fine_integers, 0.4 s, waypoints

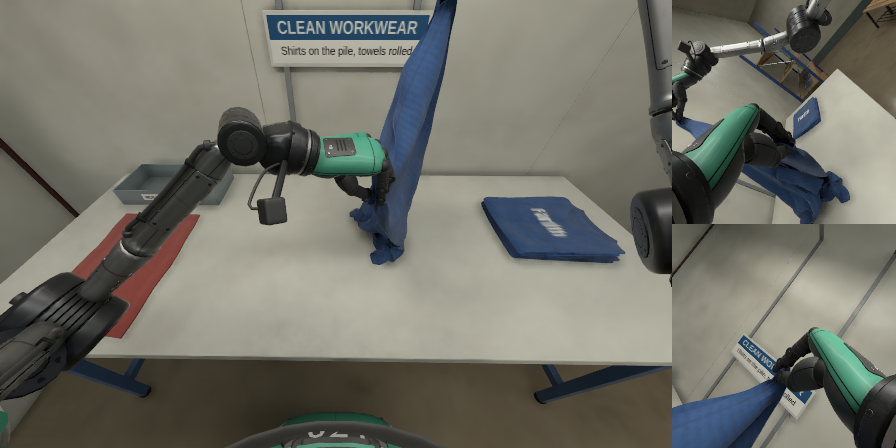R 667 -196 1416, 61 49 -62, 48 39 78, 0, tips 12 36 125, 23 44 124, 7 51 127, -10 43 56, -22 42 51. L 411 -69 1162, 29 -42 -86, -4 89 -44, 0, tips 14 -40 124, 24 -49 125, 7 -49 126, -10 -43 56, -22 -42 51. Base. Head 0 43. Camera 98 0 1409, 71 0 -71, 0 -100 0
66687,-19600,141599,10922,22860,10980,0,1191,3610,12522,2294,4423,12360,716,5103,12725,-990,4313,5587,-2156,4170,5085,41056,-6868,116213,-1492,27843,-6454,0,1406,-3996,12446,2448,-4889,12524,656,-4894,12633,-966,-4268,5602,-2174,-4158,5107,0,0,0,-13,7498

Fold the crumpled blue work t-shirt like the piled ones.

68601,-18980,144129,11043,22403,11135,0,2160,8298,9775,1554,2641,11273,255,2559,11064,-1003,4340,5568,-2088,4150,5110,39980,-4655,121826,-1697,28310,-7723,0,2123,-8321,9810,1650,-2674,11317,279,-2625,11063,-975,-4290,5587,-2135,-4137,5128,1,5,1,-27,7494
